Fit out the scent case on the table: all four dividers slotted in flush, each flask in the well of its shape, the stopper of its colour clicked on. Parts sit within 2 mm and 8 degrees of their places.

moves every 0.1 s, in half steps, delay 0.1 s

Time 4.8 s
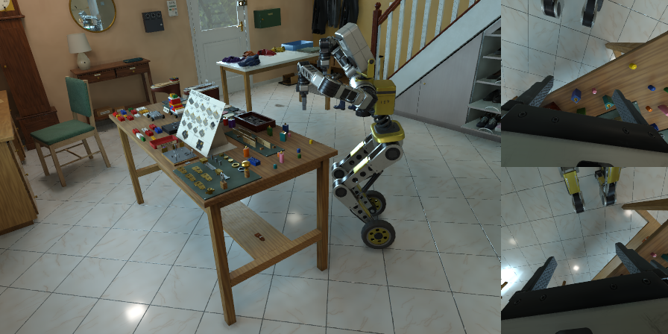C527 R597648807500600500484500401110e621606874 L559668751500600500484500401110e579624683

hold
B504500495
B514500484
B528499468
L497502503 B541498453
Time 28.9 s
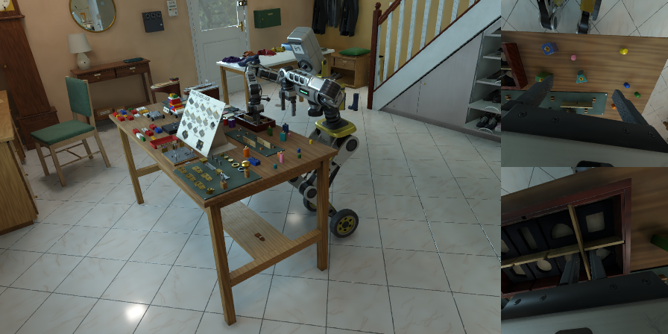C527 R489701784500600500555500416020e487631855 L534668728500600500538500407110e579624673

R503444469496520498500e508472481 L549500520
R505450439493540495500e503474456 L556500522
R507468413492556493500e499480432 L548500518
R508488398492564491500e497488420 L534500514
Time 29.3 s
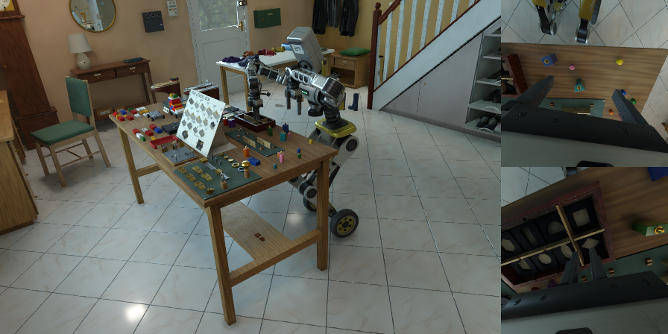C527 R489690778501600498541497409020e488626851 L543668732500600500538500407110e582623672

R509498396491568489500e500494418 L518500506
R509498396492570486500e505500419
R509500396492570486500e509502418
R507500394493570485500e515504419
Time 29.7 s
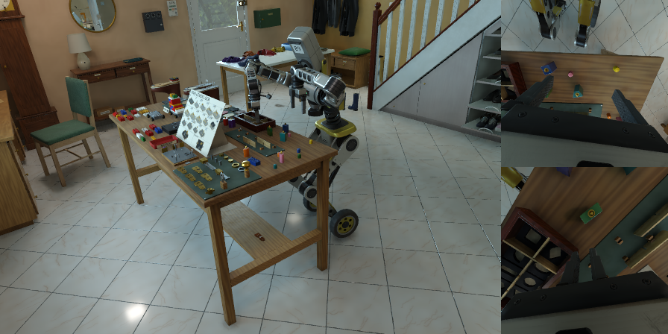C527 R491688756507599490492491401020e488624832 L548668734500600500538500407110e584622672

R507498394495568484500e519508418
R509498396495568481500e522512418
R507498397495566481500
R506500403496564483500
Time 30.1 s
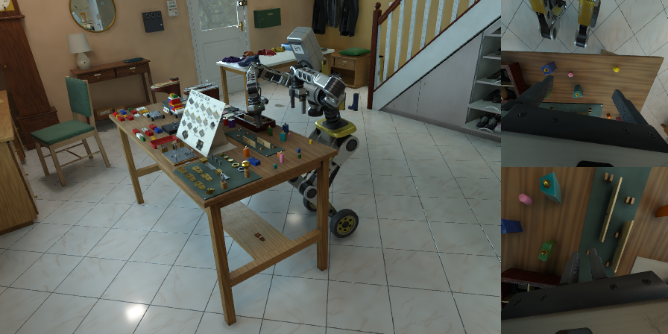C527 R493688733512598482443492418020e492626814 L548668734500600500538500407110e584622672

R504500422497550484500
R503500446498534488500
R502500473498518494500
hold
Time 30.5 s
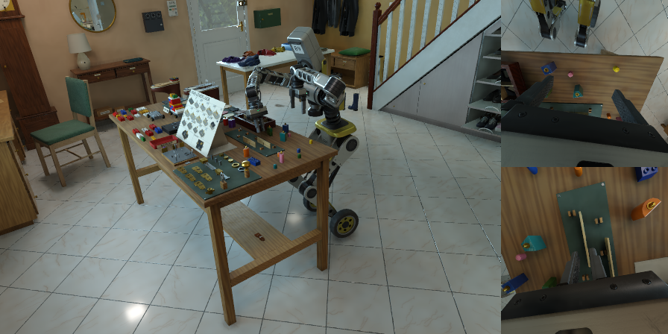C527 R495687716515596476416500445020e498630800 L548668734500600500538500407110e584622672

R498500501
hold
hold
R498518501
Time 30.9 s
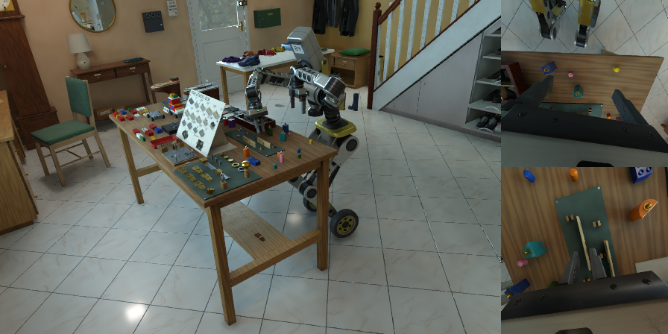C527 R495688715516595475415500448020e498630800 L548668734500600500538500407110e584622672

R498536501
R498552501
R501554502500498500500
R501544502
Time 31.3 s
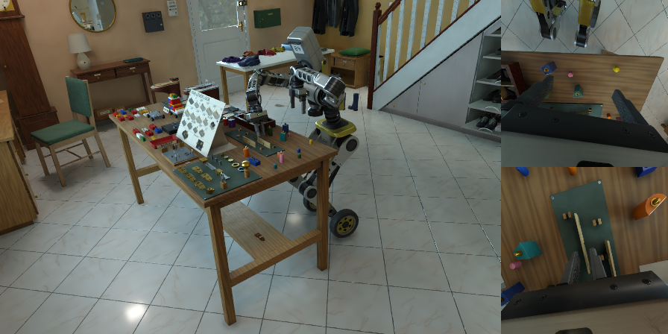C527 R495694715515595475415500448020e497633800 L548668734500600500538500407110e584622672

R498530501
R500514500
hold
hold
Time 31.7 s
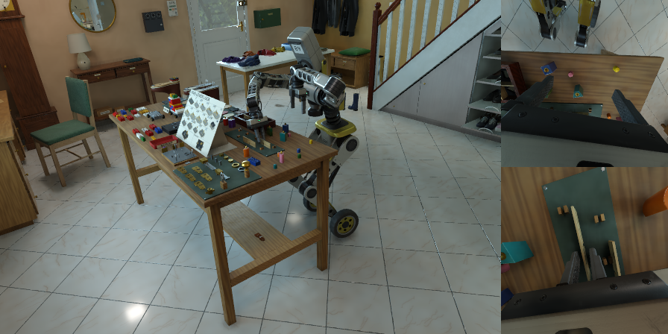C527 R495701715516596475415500447020e496637799 L548668734500600500538500407110e584622672

R500500500500500500480
hold
hold
hold
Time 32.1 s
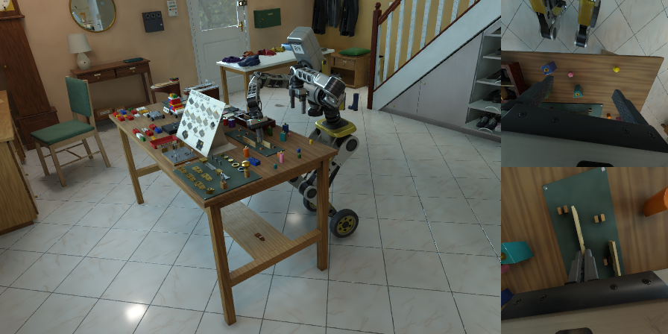C527 R495701715516596475415500447003e496637799 L548668734500600500538500407110e584622672

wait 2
R500476500
R498452504500496500500
R486440524500484500500
R472444551500470500500
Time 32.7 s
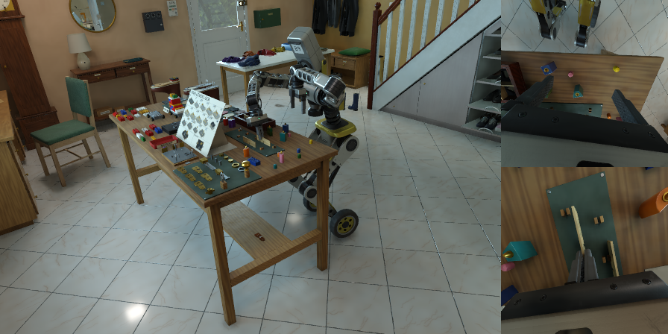C527 R495698715516595475416500446003e496634800 L548668734500600500538500407110e584622672

R460464575500456500500e474486551
R455486590502446499500
R454498599502442499500
R456500602500440500500
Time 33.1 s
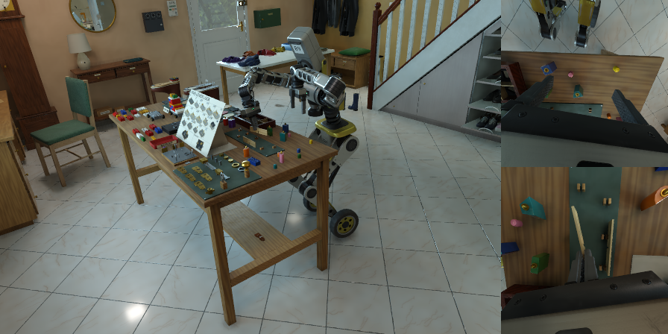C527 R487688730522596481436500423003e491632811 L548668734500600500538500407110e584622672

R467500606500438500500
R478500607503438500500
R488500610503438500500e488496571
R495500612500438500500e492494576
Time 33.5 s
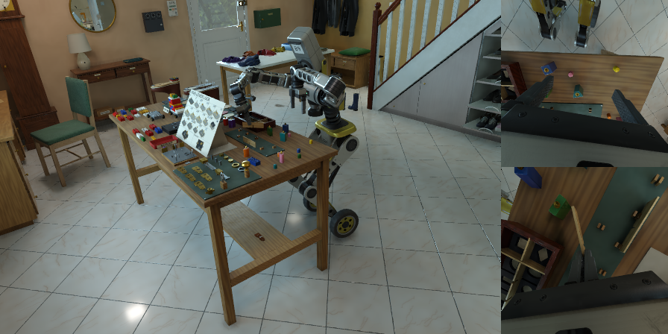C527 R479688753529596493477500403003e486634826 L548668734500600500538500407110e584622672

R502500614500438500500
R506498613502440499500
R511498609502442499500
R513498602500444500500
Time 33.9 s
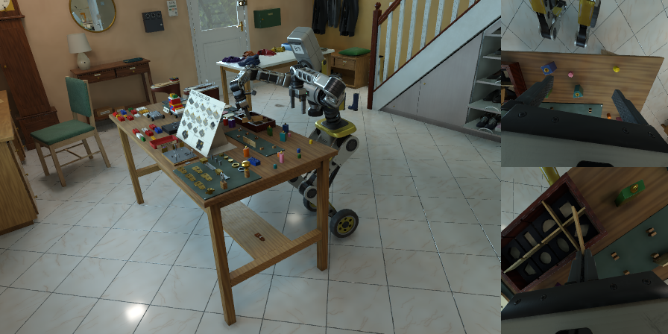C527 R479688775529596504517499401003e484634843 L548668734500600500538500407110e584622672

R512498582500456500500e510498561
R509500557503470500500e510496541
R504500527503484500500e505498519
R501500507
